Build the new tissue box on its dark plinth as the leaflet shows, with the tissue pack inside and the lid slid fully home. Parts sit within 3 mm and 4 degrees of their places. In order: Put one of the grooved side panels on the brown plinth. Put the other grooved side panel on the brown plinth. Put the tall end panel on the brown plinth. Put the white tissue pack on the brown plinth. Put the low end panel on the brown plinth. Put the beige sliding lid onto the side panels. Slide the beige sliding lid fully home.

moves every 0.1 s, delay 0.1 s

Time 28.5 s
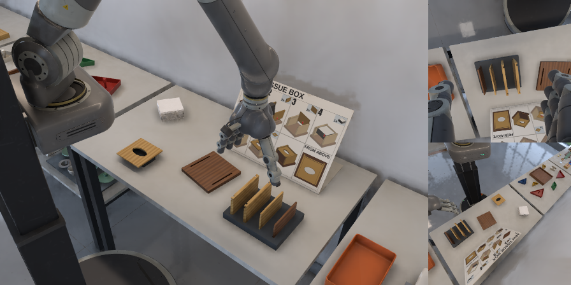C538 R529678450500600500439500579152t500408676i530590678m500590678r470590678e470530446

hold
B495500505
B483500517
B471499529
R497498499 B468499532
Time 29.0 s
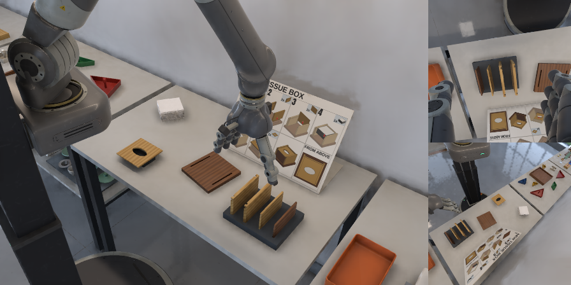C538 R527679451500600500438500578152t500408676i530590678m500590678r470590678e467530445

B477500523
hold
hold
hold
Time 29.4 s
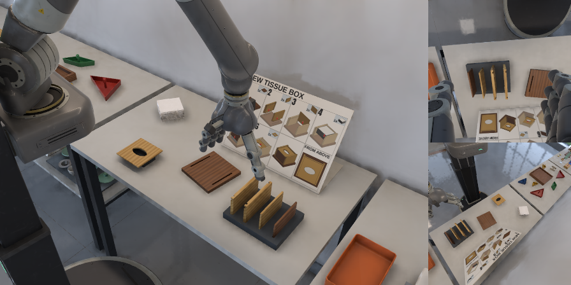C538 R518678453500600500432500574152t500408676i530590678m500590678r470590678e460530444

hold
hold
hold
hold
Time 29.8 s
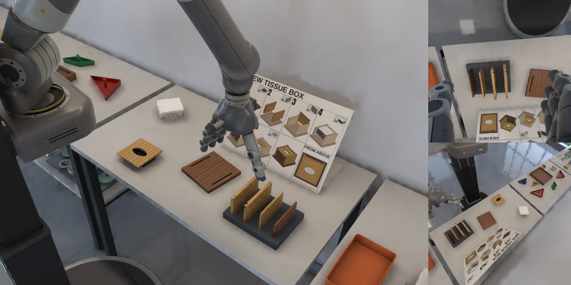C538 R518678453500600500432500574152t500408676i530590678m500590678r470590678e460530444

hold
R502508506500499500500t500502500i500498500m500498500r500498500
R507518514501498501500t500511500i500489500m500489500r500489500
R512530522501496501500t500512500i500488500m500488500r500488500
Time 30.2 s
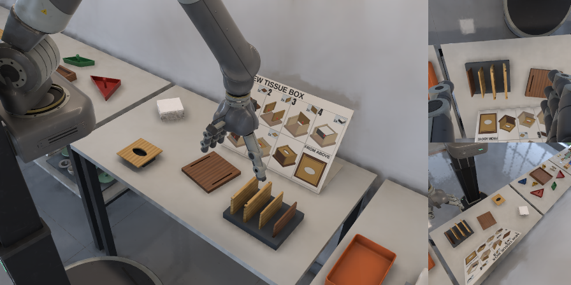C538 R519681455500600500432500573152t500409676i530589678m500589678r470589678e461531445

R515538527501495501500t500510499i500489499m500489499r500489499
R515543531501494501500t500508499i500490499m500490499r500490499
R515545531501494501500t500507500i500489500m500489500r500489500
R512547526501496500500t500507500i500488500m500488500r500488500
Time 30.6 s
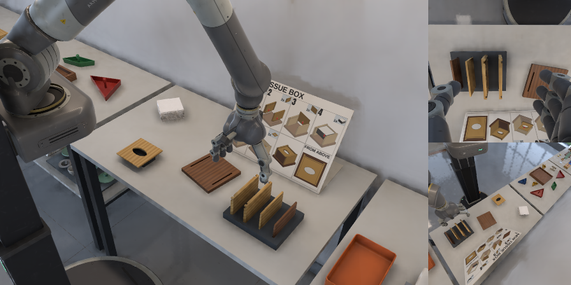C538 R526698468497600502426497567128t500422676i530573678m500573678r470573678e475543449

R509546518501497499500t500507500i500488500m500488500r500488500
R505536510501498499500t500507500i500488500m500488500r500488500
R502524503t500508499i500488500m500488500r500488500
R500512500t500509499i500488500m500488500r500488500
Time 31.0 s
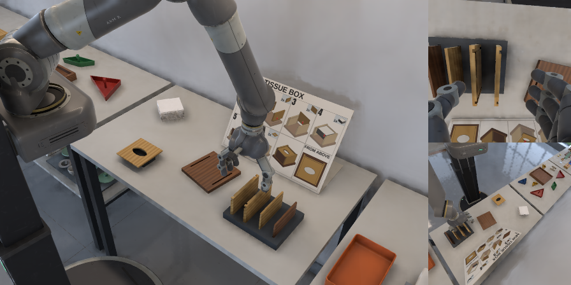C538 R529716475496600502424495564106t500429676i530559678m500559678r470559678e486560454

Rt500509499i500488500m500488500r500488500
Rt500510500i500488500m500488500r500488500
Rt500511500i500488500m500488500r500488500
Rt500511500i500488500m500488500r500488500
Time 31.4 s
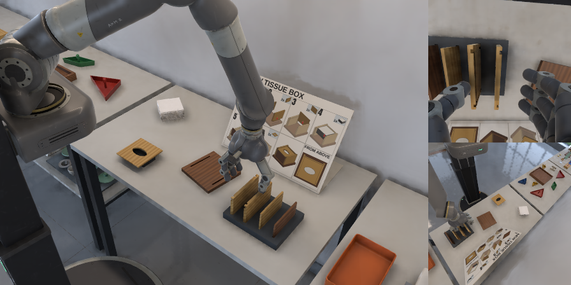C538 R529717475497600503423496564082t500439676i530545678m500545678r470545678e487562454

Rt500511500i500488500m500488500r500488500
Rt500512500i500488500m500488500r500488500
Rt500512500i500495500m500495500r500495500
Rt500512500i500495500m500495500r500495500
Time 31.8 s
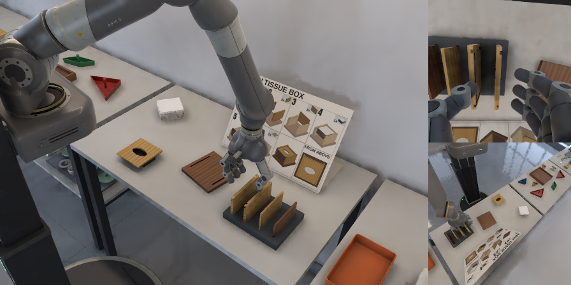C538 R529717474497600503423496564056t500452676i530531678m500531678r470531678e487562454

Rt500512500i500497500m500497500r500497500
Rt500512500
Rt500502500
Rt500509498i500494499m500494499r500494499
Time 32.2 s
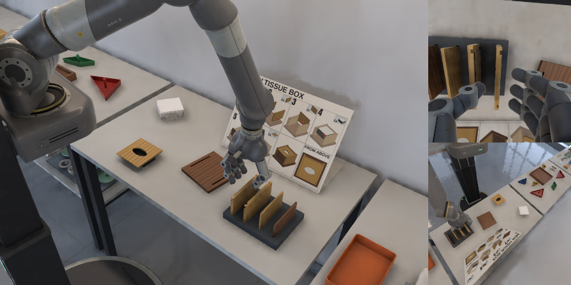C538 R529717474497600503423496564040t500465676i530528678m500528678r470528678e487562454

R500501500t500505500i500495500m500495500r500495500
R500505500t500505500i500495500m500495500r500495500
R500509499t500503501i500496501m500496501r500496501
R500512499t500504500i500496500m500496500r500496500
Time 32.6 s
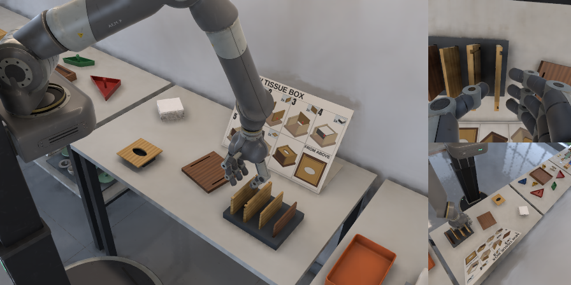C538 R529719474497600503424496564030t500470676i530523678m500523678r470523678e487563455

R500513499t500504500i500495500m500495500r500495500
R500511500t500505500i500494500m500494500r500494500
R501508500t500505500i500495500m500495500r500495500
R500505500t500504500i500495500m500495500r500495500
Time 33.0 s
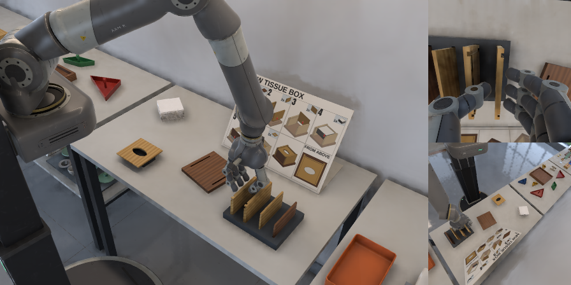C538 R529724474497600503424496564020t500474676i530517678m500517678r470517678e489567455

R500503500t500505500i500495500m500495500r500495500
Rt500505500i500495500m500495500r500495500
Ri500495500m500495500r500495500
Rt500505500i500494500m500494500r500494500
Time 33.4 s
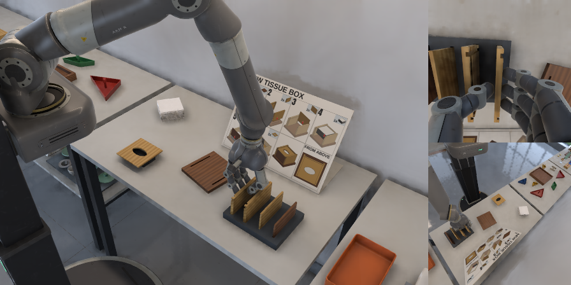C538 R529725474497600503424496564009t500479676i530512678m500512678r470512678e490568455

Rt500502499i500498499m500498499r500498499
Rt500513495i500494497m500494497r500494497
R500498500t500524488i500489494m500489494r500489494
R500490500t500529485i500486493m500486493r500486493
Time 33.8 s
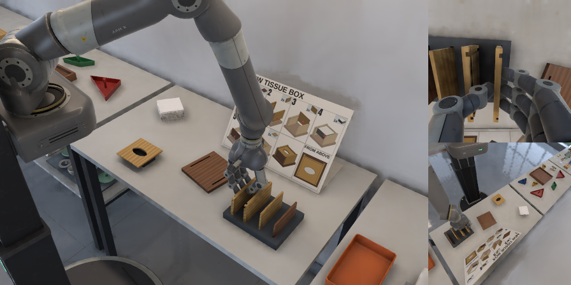C538 R529725474497600503424496564005t500481676i530509678m500509678r470509678e490568455

R500481500m500486493r500486493
R499479500i500485493m500485493r500485493
R500483500
R500491500500500501500t500526487
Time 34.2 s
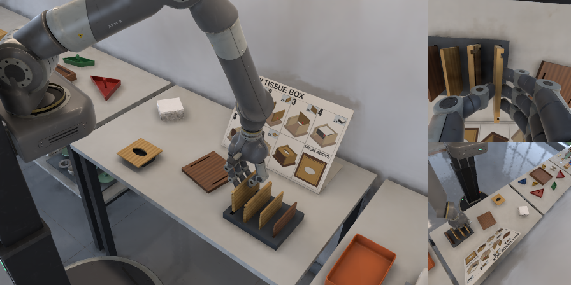C538 R529718474497600503424496564003t500483674i530509678m500509678r470509678e488563454

hold
hold
hold
R500487500
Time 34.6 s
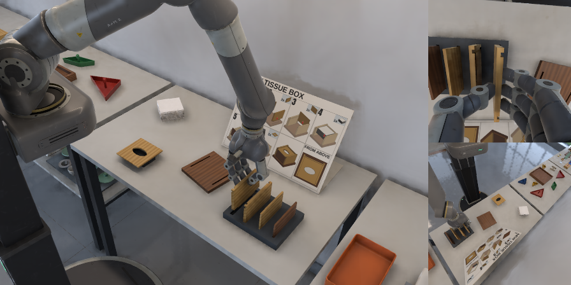C538 R529717474496600503424495564003t500483674i530509678m500509678r470509677e487561454

R499473501
R496463506501501500500e483472502
R492461513501502500500e481471505
R486471525502504500500e483477509
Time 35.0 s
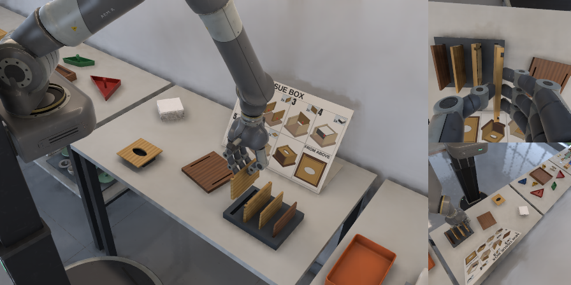C538 R528704476497600504424495565003t500483674i530509678m500509678r470509677e482554453

R478485536503506501500e488485515
R474495543503507501500e491491520
R474501546503508501500
R476513540503507501500
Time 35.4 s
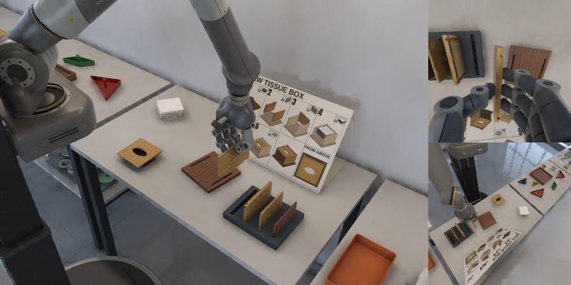C538 R519698492497600508431492572003t500483674i530509678m500509678r470509677e476545460

R481524531502505500500
R489536517
R496541507501501500500
R499536501
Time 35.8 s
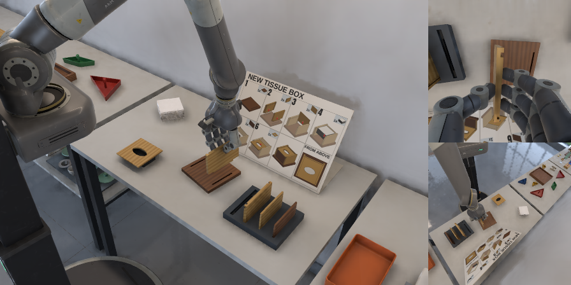C538 R512708504497599510435491576003t500483674i530509678m500509678r470509677e478551470

R500526499
R500514499
hold
R500500499
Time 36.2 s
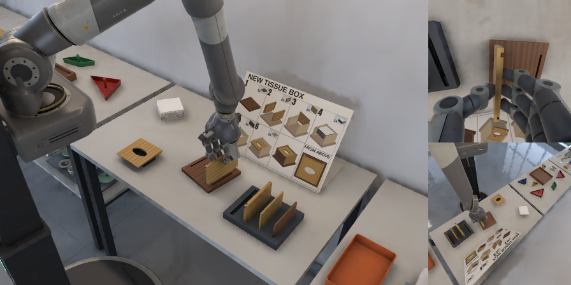C538 R512721504497599511436490576003t500483674i530509678m500509678r470509677e484561471

hold
hold
hold
R500502500
R501504500
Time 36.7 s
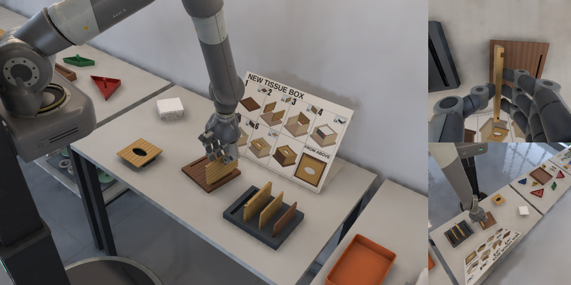C538 R512721504497599511436490576003t500483674i530509678m500509678r470509677e484561471

R501504500
R500503500
R499503500
hold
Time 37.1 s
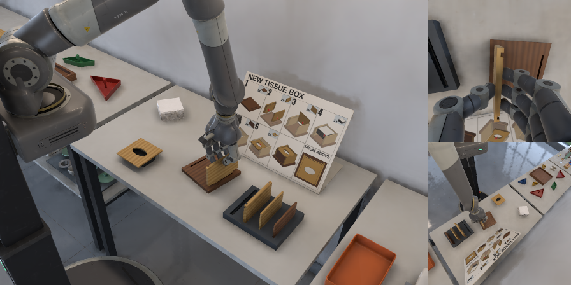C538 R512722504497599511436490576003t500483674i530509678m500509678r470509677e485562472

R499501499
R499501499
R500502500499500502500
R503503502497500503500
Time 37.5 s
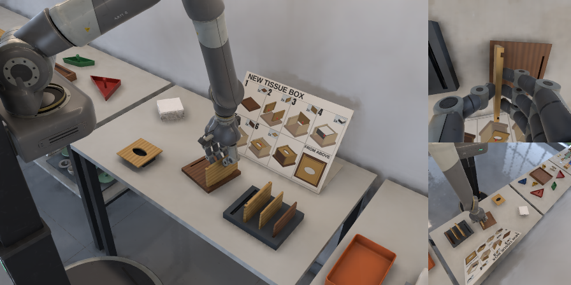C538 R511723504497599511436490576003t500483674i530509678m500509678r470509677e485563472

R503503503498500503500
R501503502499500502500
R501503500
R500503500
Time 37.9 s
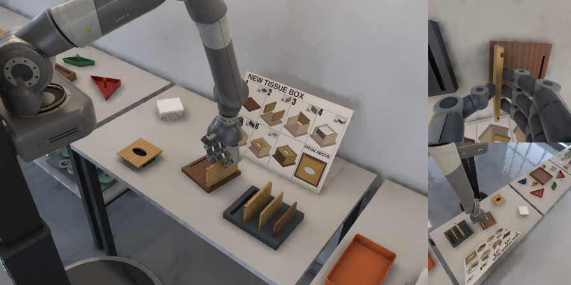C538 R512725504493599508436489576003t500483674i530509678m500509678r470509678e486565473

hold
R500501500
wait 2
Rt500513495i500492497m500492497r500492497
R500500500t500501500i500499500m500499500r500499500
R500499500t500498500i500501500m500501500r500501500
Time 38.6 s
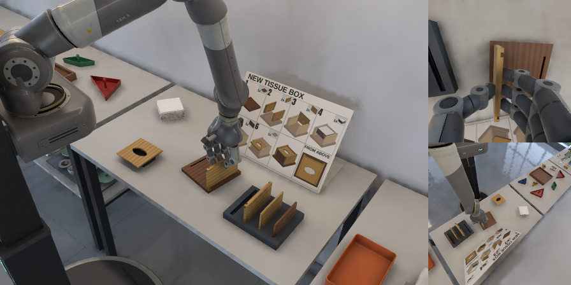C538 R512725504493599508436489576003t500483674i530509678m500509678r470509678e486566474

R500497500t500498500i500503500m500503500r500503500
R500487500t500497499i500504499m500504499r500504499
R500477499500502500500t500492500i500513500m500513500r500513500
R503473495500511500500t500486500i500515500m500515500r500515500
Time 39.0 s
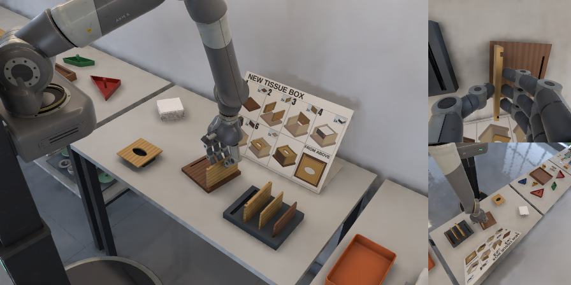C538 R512723504493599508436489576009t500480675i530512678m500512678r470512678e485564473

R507476490499522500500t500490501
R509486486499531500500t500496501
R511495484499536500500i500503500
R512499481499540500500
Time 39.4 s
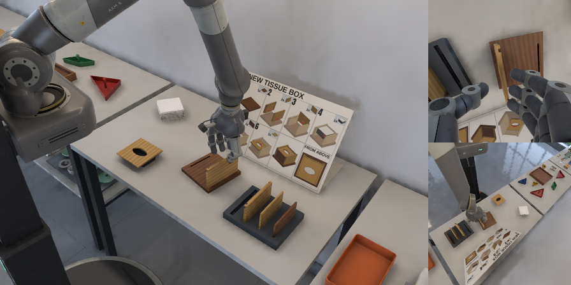C538 R515713501497600509462490592034t500469675i530526678m500526678r470526678e481555471

R513499481499543500500m500501500r500501500e496497507
R513500480499544500500e497499510
R514500480499544500500e497500511
R514500480499544500500
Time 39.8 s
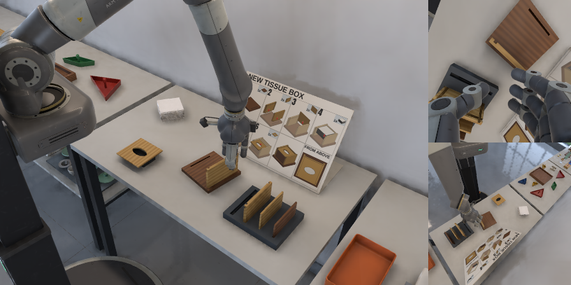C538 R521713492502600508526492596034t500470676i530527678m500527678r470527678e479554474

R514500480499544500500
R514500480499545500500
R513500480499544501500
R514500481499544501500
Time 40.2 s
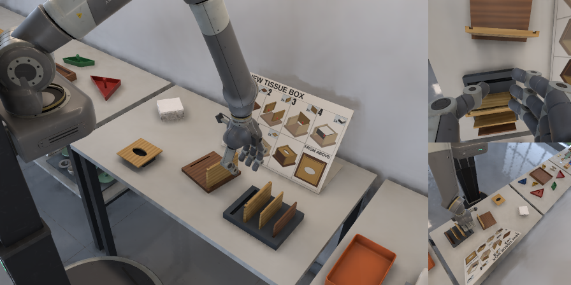C538 R527713483506600504582493557034t500470676i530527678m500528678r470528678e479556479

R514500480499544501500
R514500480500544500500
R513500480500544500500
R513501482500541501500
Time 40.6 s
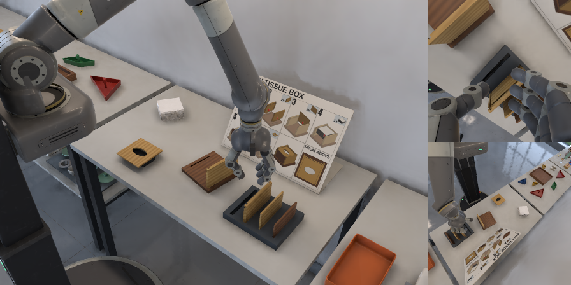C538 R533713474505600500600495492034t500470676i530527678m500528678r470528678e478560487

R512503485500536501500
R509509488500527500500e504520512
R505514492500517500500e505519508
R502510496499508500500e504511502
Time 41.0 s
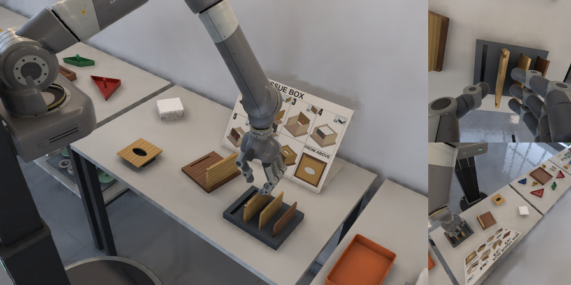C538 R538715467503600498581496441034t500470676i530527678m500528678r470528678e480568493

Re501502500
hold
R499500500
R500501500t500504500i500496500m500496500r500496500
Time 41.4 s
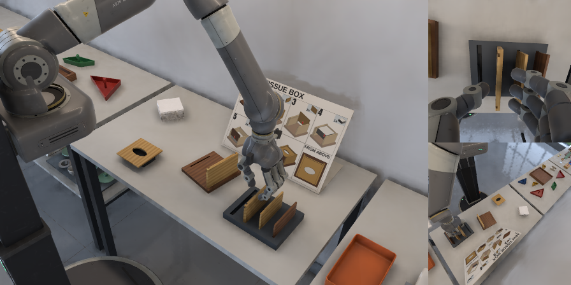C538 R539717466503600497576496436034t500470676i530527678m500528678r470528678e481571493

R500505499t500505500m500495500r500495500
R499509499501500499500i500495500
R499512499t500505500i500495500m500495500r500495500
R500513499t500505500i500495500m500495500r500495500
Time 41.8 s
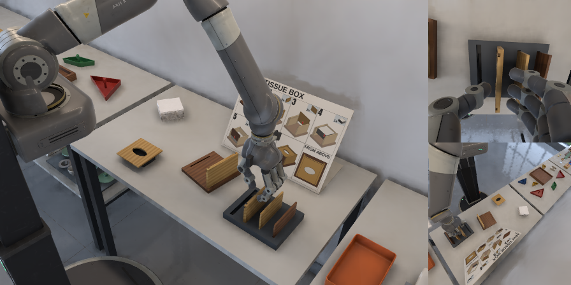C538 R539719466503600497576496436026t500474676i530524678m500524678r470524678e482572492

R500512500t500505500i500495500m500495500
R500510501t500505500i500495500m500495500r500495500
R500506500t500505500i500495500m500495500r500495500
Rt500505500i500495500m500495500r500495500
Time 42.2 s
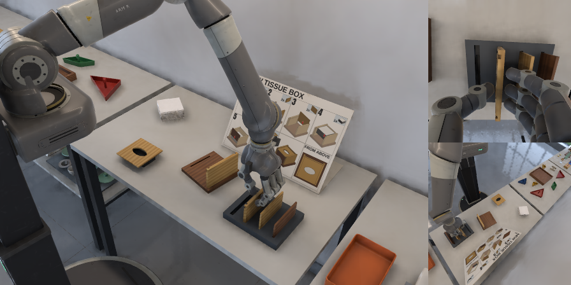C538 R539725466504600498576496436016t500479676i530518678m500518678r470519678e483575491

R500500500t500505500i500495500m500495500r500495500
Rt500505500i500495500m500495500r500495500
Rt500499500i500495500m500495500r500495500
Rt500505498i500497499m500497499r500498499
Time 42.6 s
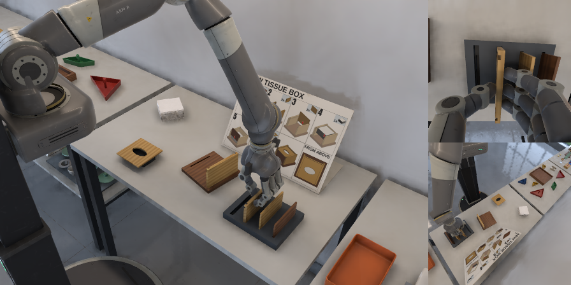C538 R539725466504600498576496436007t500483676i530514678m500514678r470514678e484576491

R500501500t500517492i500493496m500492496r500493496
R500499500t500528485i500488494m500488494r500488494
R500491500t500530484i500486494m500486494r500486494
R500482500t500528485m500486494
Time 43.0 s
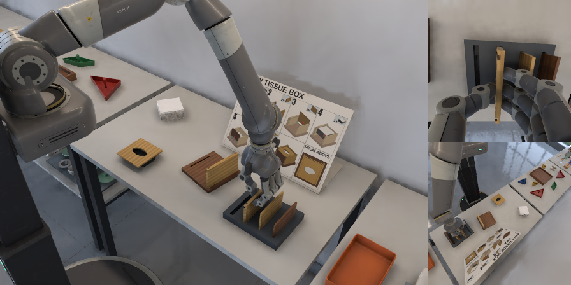C538 R539725466504600498576496436004t500485675i530512678m500512678r470512677e484576491

R500479501i500485494r500486494
R500482500
R500490499m500485494
R500497500
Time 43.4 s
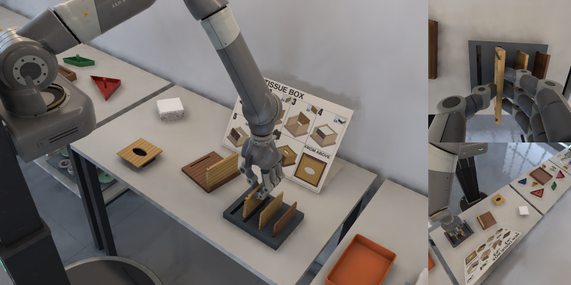C538 R539717466504600498576495436003t500486675i530512678m500512678r470512677e481570492

hold
hold
R500488500
R500475500500499500500
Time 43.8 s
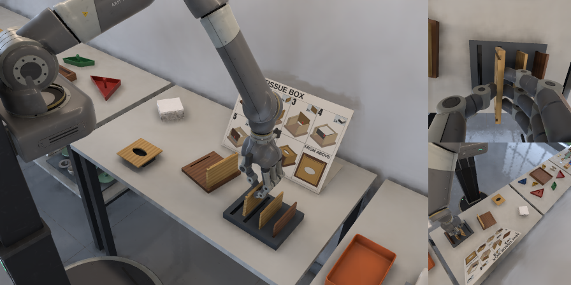C538 R539717466504600498576496436003t500486675i530512678m500512678r470512677e481569492

R497465504500494500500e485477505
R492463509500487501500e481472505
R486471519499475500500e480470501
R480482526499464500500
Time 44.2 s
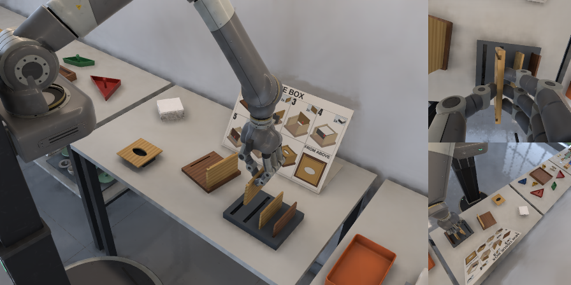C538 R537703468504600498583496444003t500486675i530512678m500512678r470512677e474559493

R477492529499459500500
R477498529499459500500
R477500530499459500500
R477499530499458500500
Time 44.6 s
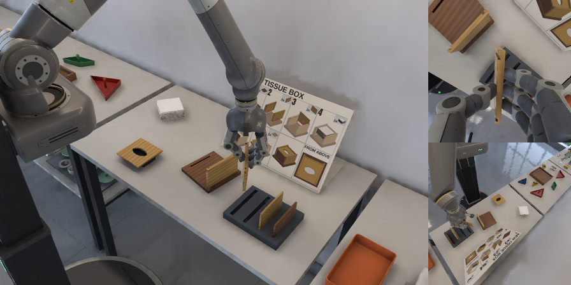C538 R528698480506600499600494499003t500486675i530512678m500512678r470512677e468549491

R476499530500457499500
R476500530500458499500
R476500530500458500500
R476500531501457500500
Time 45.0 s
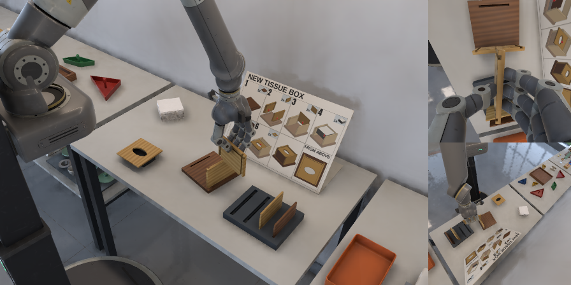C538 R519698492507600502584493554003t500486675i530512678m500512678r470512677e465543488

R477500531501457499500
R477499530501458499500
R476500530501458500500
R477500530501458500500
